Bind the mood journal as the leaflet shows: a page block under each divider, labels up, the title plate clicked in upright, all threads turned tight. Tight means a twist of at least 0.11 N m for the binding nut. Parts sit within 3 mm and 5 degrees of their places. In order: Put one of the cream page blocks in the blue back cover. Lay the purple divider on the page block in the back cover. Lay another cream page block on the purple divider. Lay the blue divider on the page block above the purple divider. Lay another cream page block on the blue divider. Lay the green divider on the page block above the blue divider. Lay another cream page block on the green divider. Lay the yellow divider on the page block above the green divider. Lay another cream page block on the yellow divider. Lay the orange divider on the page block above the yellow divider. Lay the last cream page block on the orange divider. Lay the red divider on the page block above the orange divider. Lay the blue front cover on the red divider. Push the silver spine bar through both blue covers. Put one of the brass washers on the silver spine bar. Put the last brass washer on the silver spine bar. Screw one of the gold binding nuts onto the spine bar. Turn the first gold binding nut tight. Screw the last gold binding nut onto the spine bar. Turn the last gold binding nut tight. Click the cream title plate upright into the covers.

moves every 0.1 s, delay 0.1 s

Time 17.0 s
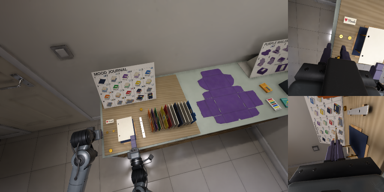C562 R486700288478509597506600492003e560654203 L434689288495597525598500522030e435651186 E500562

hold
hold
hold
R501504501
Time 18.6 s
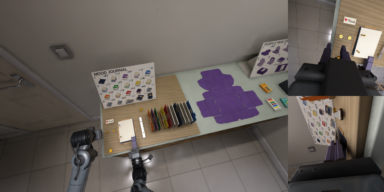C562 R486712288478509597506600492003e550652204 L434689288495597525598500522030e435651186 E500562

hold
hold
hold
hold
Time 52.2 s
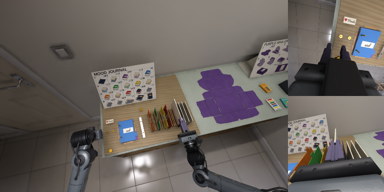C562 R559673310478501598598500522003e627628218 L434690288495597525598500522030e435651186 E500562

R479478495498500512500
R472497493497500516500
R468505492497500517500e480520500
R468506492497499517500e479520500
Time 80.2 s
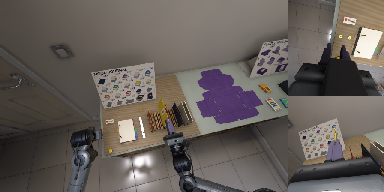C562 R534663304478500598595521521000e615638216 L434690288495597525598500522030e435651186 E500562

R475506493496500518500
R476505493497500518500
R476506493496500518500
R476508493496500518500
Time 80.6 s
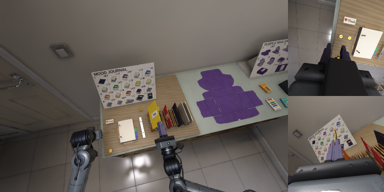C562 R523665300478500598586548519000e606644213 L434690288495597525598500522030e435651186 E500562

R475511493496500518500
R475515492495500518500
R476519491495500517500e475510495
R476521492495500517500
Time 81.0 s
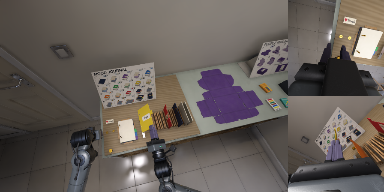C562 R512672297478501598569570515000e595649210 L434690288495597525598500522030e435651186 E500562

R476522492495500518500
R476522492495501518500
R476523491495501517500
R476522492495500517500
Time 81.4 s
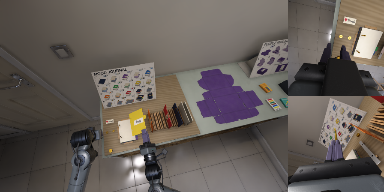C562 R503680294479502598550586509000e585652207 L434690288495597525598500522030e435651186 E500562

R476522492495500518500
R476522492495500518500
R476523491495500517500
R478524492495500516500
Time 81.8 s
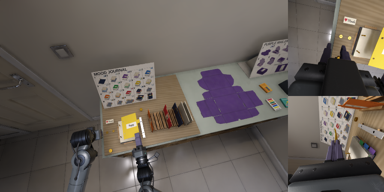C562 R491692289478503597522598502000e568654202 L434690288495597525598500522030e435651186 E500562

R481525494496500514500
R489523496498500508500
R496519499499500502500
R500511500
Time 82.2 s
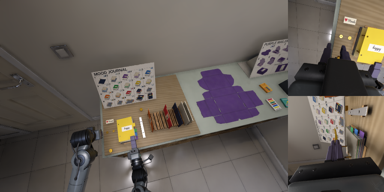C562 R485701288478504597509600498000e558653201 L434689288495597525598500522030e435651186 E500562

hold
hold
R501503501
R502506502
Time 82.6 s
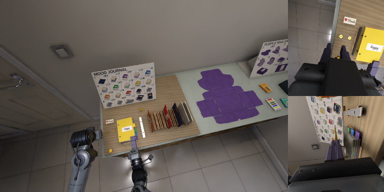C562 R486703288478504597509600498000e556653201 L434690288495597525598500522030e435651186 E500562

R501508502
R500510500
R500510499
R500509500
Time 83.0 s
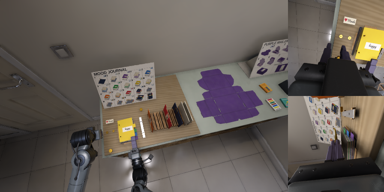C562 R486707288477504597509600498000e554653201 L434690288495597525598500522030e435651186 E500562

hold
R500502500
hold
hold
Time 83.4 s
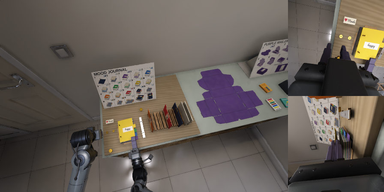C562 R486709288478504597509600498000e551652202 L434690288495597525598500522030e435651186 E500562

R500499500500500500513
hold
hold
hold
R500500499
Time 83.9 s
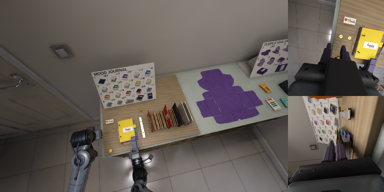C562 R486708288478504597509600498013e552653202 L434690288495597525598500522030e435651186 E500562

R502500493
R505499486
R512497484502500498500
R519495486503500495500
